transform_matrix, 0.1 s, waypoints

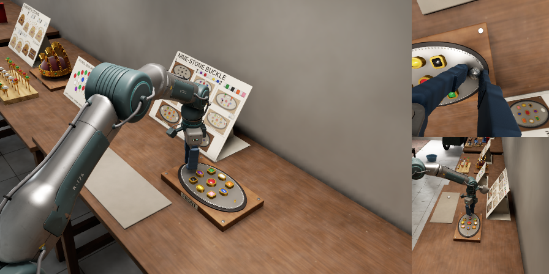R 725 128 55, 2 1 -100, 66 75 2, 27. Base. Camera -77 -452 785, 71 46 -54, 58 -81 7
matrix: -0.749 0.662 0.017 0.725 0.662 0.749 0.010 0.128 -0.006 0.019 -1.000 0.055; gripper: 0.027
base: 0.000 0.000 0.000

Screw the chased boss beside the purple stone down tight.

matrix: -0.970 0.241 0.010 0.720 0.242 0.970 0.016 0.130 -0.006 0.018 -1.000 0.056
base: 0.001 -0.001 0.000
